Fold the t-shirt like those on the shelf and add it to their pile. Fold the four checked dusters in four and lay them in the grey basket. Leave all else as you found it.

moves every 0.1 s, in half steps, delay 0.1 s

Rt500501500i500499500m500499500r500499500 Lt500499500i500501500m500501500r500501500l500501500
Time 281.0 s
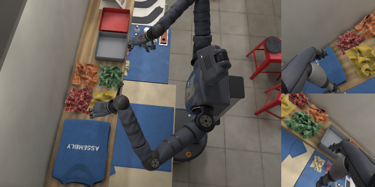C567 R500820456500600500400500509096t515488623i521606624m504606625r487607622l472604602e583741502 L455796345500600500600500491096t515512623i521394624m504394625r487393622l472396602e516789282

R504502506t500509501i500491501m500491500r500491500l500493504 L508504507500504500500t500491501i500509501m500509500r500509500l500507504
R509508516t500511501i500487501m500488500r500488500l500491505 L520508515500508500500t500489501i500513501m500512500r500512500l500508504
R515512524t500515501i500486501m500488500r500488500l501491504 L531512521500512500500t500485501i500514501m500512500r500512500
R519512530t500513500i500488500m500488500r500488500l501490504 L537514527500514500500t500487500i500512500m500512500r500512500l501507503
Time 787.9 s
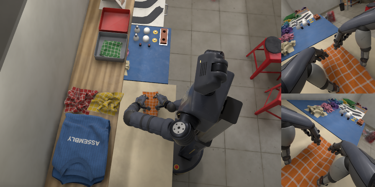C567 R535938410470595498479495598090t515494624i521599626m504599625r488600622l472600605e627859403 L515938408530595499481505402091t515506624i521401625m504401625r488400622l473403606e490825346

R496506488501510503500e482504498 L508508501503508499500
R497506490501508503500e484504503 L508506501501506498500
Re490504503 Le503506499
hold
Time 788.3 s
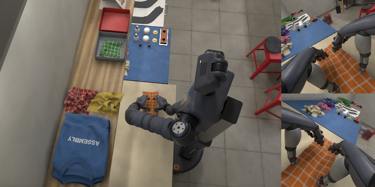C567 R534939408468595501485494599090t515494624i521599626m504599625r488600622l472600605e623860402 L517939408532595498477506403091t515506624i521401625m504401625r488400622l473403606e493827348

hold
hold
R500500500 L500500500
hold
R500504500 L500504500
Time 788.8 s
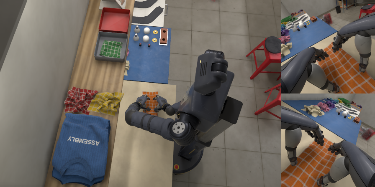C567 R534939408468595501485494599090t515494624i521599626m504599625r488600622l472600605e623860402 L517939408531595498477506403091t515506624i521401625m504401625r488400622l473403606e493828347

R500508500 L500510500
R498514499 L500514500
R498518499 L501518498e514520496
R501518498 L499518497e515522493
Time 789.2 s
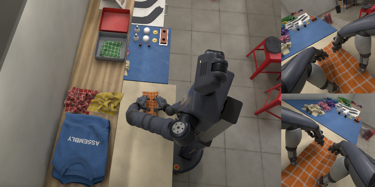C567 R534941408468595501485494599090t515494624i521599626m504599625r488600622l472600605e622860402 L517941408531595498477506403091t515506624i521401625m504401625r488400622l473403606e494829347

R501516498 L498516499e514520496
R498514499 L499514502e513516498
R500510500 L500512500e511514498
R500508500 L500508500e510510497
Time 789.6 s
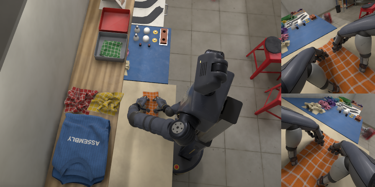C567 R534945407468595501485494599090t515494624i521599626m504599625r488600622l472600605e620861402 L517945408532595498477506403091t515506624i521401625m504401625r488400622l473403606e497834346

R500508500 L500506500t500499500e508510496
Rt500504501i500498500m500499500r499494500l500495502 L501508498t499495501i500502500m500501500r500507500l499502501
R503506499t500512502i500495501m500497500 L499508496t499489502i500505501m500503500
R501506496t500520502i500491501m500494500 L500508494t500481502i500509501m500505500
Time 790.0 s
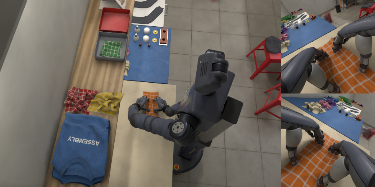C567 R534945407468595501485494599089t515494624i521598626m504599625r488598621l472597606e619861402 L516945408531595498477506403091t516507624i521402625m504401625r488402621l473405607e499835346

R502506494503500499500t500524501i500490501m500494500 L498508493503500499500t500474502i500511502m500507501l500501500
Rt500521500i500491501m500495500r500497500l500499501 L498508493t500475501i500510501m500506500r499504500e502514482
R503508499t499517499i500493500m500495500r500496500l501498501e494504506 L500508494t498479500i500507500m500505500r499504500l500501501e503516480
R502508501t499513498i500493499m500494500r500494500l501495502e493504508 L502510494t497485498i500505499m500504499r499504500l500501500e504514482
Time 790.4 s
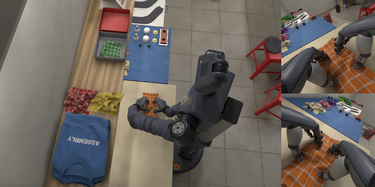C567 R534945406468595501485494599061t518514626i521587627m504592625r488594621l472595607e619861402 L516945407531595498477506403063t519489626i521414627m504408625r488407621l473409609e498835345

R504508501t498508498i500494499m500492500r500491500l501492502e495502502 L501510496504500499500t497489498i500505499m500505500r499506500l500503501e507514486
R503506499503500499500t498503499i500497499m500495500 L499508496t497491497i500508498m500510499r500512500l500509501e505512487
R503506497t498493500i500503500m500499500r499496500l500499500 L498508493i500508499m500511500r500516500l500513501e505510487
R504506495t498486500i500506499 L498508493t497500499i500505499m500507500r499512501l500509500e504510489
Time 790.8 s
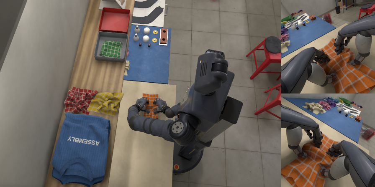C567 R534945405468595502485492599045t517523624i521580626m504586625r488588621l473587609e618861403 L516945407532595500476508403041t518475624i521422625m504416625r488413621l473415610e498836342

R504506495500502500500t498483500i500506499m500502500r499500500l500501500 L497506490t498509501i500496500m500500501r499504501l500499500e504508489
R502506494i500502499m500499500r499497501 L495508490500500500500t498515501i500491500m500495500r499497501l500492500e504506489
R502506494t497488500 L495508490t499516501i500490500m500494500r499496500l500494500e503506491
R503506492503500499500t497492500i500497500m500497500r500494501l500498500 L495508490t498513501i500496500m500498500r499499500l500497499e501506490
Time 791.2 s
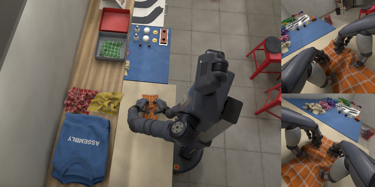C567 R534945405468595503486492599059t517512624i521586625m504586625r488588621l473588609e618861402 L516945406532595501476509403047t517480623i521419625m504418625r488417622l473415610e498837339

R503508492t497494500r500494500e494502504 L497508490t497512501
R504508493t498500500m500499500r500493500l500494500e493502508 L497508490500500500500t496508501i500503500m500503500r499504500l500502500
R504508493t499510500i500495500m500498500 L497508490t496508500r499504500l500502500
R504508495503500499500t500518499i500491500m500496500l500495500 L495510490502498501500t497498500m500501500r500507500l500506500
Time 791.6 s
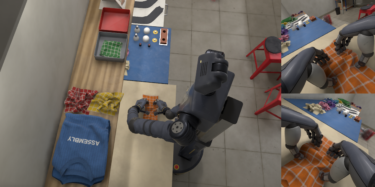C567 R534945403468595503485491599057t517511624i521583625m504584625r488582622l473584609e618862403 L516945405532595500476509403054t518487624i521417625m504418625r488417622l473415609e497837338

R502508494t500523497i500488499m500494499r499496500 L496510488t498489499i500505500m500502500e507516479
R501506496t500521496i500489499m500493499r499494500l500496500 L496510488503500499500t499480497i500509499m500504499e507516479
R502506494502500501500t500512497i500491499m500492499r499490500l500494500e494502504 L497508490t499479496i500511499m500506499r499504500l500502500e506512487
R504506495t499503500i500495500m500493500r499489500l500492500e493502508 L498508493502500501500t499482496i500510499m500507499r499506500l500504500e505508491
